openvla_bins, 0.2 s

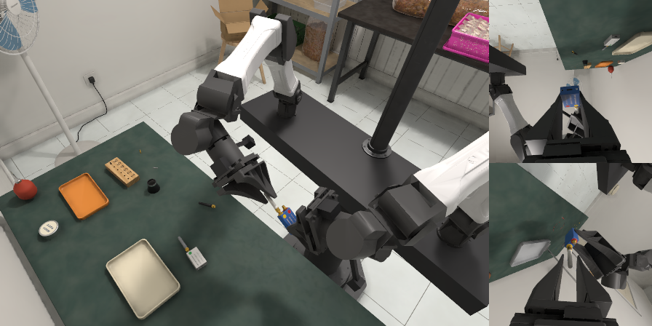R 49 69 645, 57 82 -7, 69 -53 -50, 22. L 108 131 646, -66 -17 73, -68 55 -49, 29. Camera 741, 1 -67 -74

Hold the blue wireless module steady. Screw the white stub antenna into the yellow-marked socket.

128 128 128 65 60 116 76 128 128 128 128 128 128 83
